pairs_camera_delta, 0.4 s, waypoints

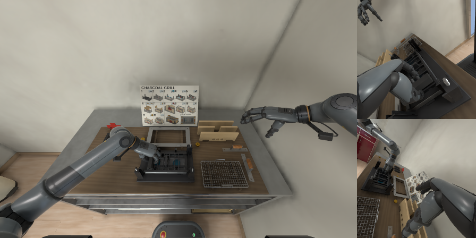R 334 38 514, -26 57 78, -82 -55 13, 96, tips 17 -13 122, 29 106 123, 6 107 125, -18 107 121. L -146 219 635, 0 70 71, -100 -1 1, 26, tips 17 -26 123, 25 -68 124, 6 -68 124, -14 -42 57. Base. Head 0 45. Camera 694, 0 -71 -71

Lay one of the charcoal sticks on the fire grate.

R: position x=+0 y=+0 z=+0 thumb thumb_x=+0 thumb_y=+0 thumb_z=+0 | L: position x=+0 y=+0 z=+0 grip=+6 thumb thumb_x=+0 thumb_y=+3 thumb_z=+0 index index_x=+0 index_y=-3 index_z=+0 middle middle_x=+0 middle_y=-4 middle_z=+0 ring ring_x=+0 ring_y=+1 ring_z=+1 | base forward=+0 left=+0 turn_left=+0.0 | head pan=+0.0 tilt=+0.1
